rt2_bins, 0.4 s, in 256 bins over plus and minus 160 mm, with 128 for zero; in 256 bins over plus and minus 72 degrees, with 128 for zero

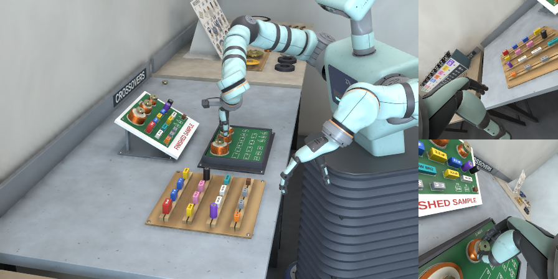R 500 -39 907, 0 0 -100, -20 -98 0, 17, tips 11 22 104, 18 52 106, 3 52 105. L 475 470 994, 0 0 -100, -100 1 0, 81, tips 13 10 103, 18 -89 104, 3 -90 105. Base. Camera 932 1358 1538, -24 -88 -41, -97 26 1

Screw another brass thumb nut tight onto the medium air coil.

0 128 128 128 128 128 62 248 129 126 129 128 129 128 128 128 128 128 128 128 128 128 128 0 128 128 128 128 128 128 128 128 128 128 128 128
